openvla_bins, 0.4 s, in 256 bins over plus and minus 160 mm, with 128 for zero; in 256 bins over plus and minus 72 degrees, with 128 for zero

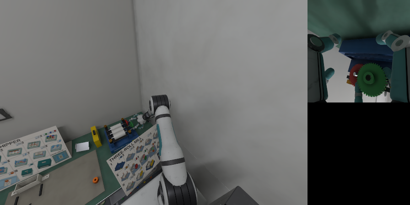R -194 215 1071, -70 47 53, -55 12 -83, 110, tips 0 -65 147, 61 -20 147, 37 50 147, -37 50 147, -61 -20 147. Base. Camera 906, 0 -80 -60

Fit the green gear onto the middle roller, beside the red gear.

131 127 131 128 128 128 209 128 122 128 134 126 128 135 139 130 121 139 130 123 127 128 128 128 128
